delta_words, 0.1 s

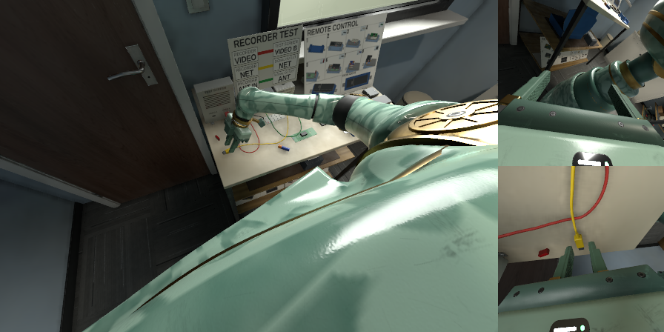R -77 550 388, -38 90 -20, 49 1 -87, 29. L -264 616 -149, 58 40 71, 81 -41 -42, 110. Base. Camera 1388, 0 88 48, 100 0 0

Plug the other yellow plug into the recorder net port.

R down 2 away 1 L right 0 B500500500
